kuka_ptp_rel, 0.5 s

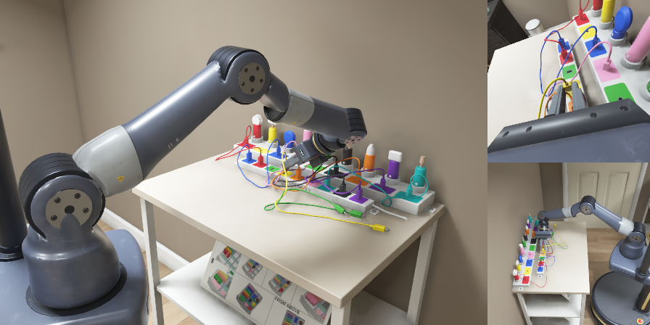R joints -14 69 42 48 87 66, 595 305 57, -36 68 -64, 89 46 -1, 15. Torso joints 435. Base. Camera 151 -653 481, 29 88 -37, 95 -31 0

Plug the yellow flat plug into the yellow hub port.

PTP_REL {A1 -1.10, A2 1.07, A3 -1.92, A4 0.13, A5 -0.47, A6 1.52}
GRIP(0.0)
